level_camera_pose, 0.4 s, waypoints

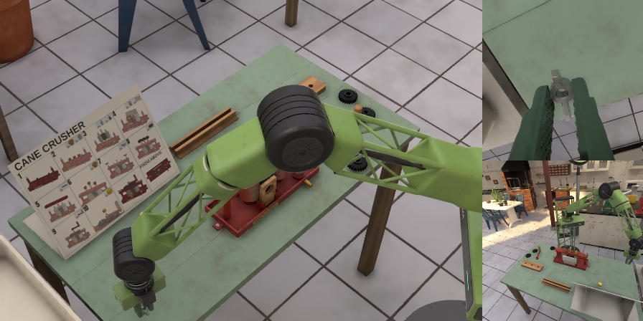R -222 1438 807, 0 100 0, 81 0 59, 19. Base. Camera 1499, 0 74 67, 100 -1 0
R445860452500600500581500559019 B500500500

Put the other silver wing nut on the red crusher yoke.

R445818452500600500581500559009
